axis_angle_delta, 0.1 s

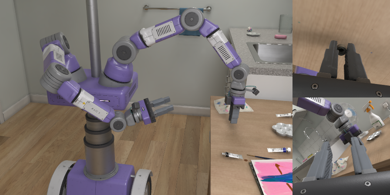R 204 394 147, -32 90 29, 77 43 -47, 34. L 75 672 37, 0 -3 -100, 98 21 0, 16. Camera 1357 522 667, -90 -17 -39, -19 98 0

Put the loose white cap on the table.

right position: 0.0 0.0 0.0
left position: -0.2 0.4 -1.4; rotation: 0.94 0.09 -0.33 1.5; gripper: 1.1
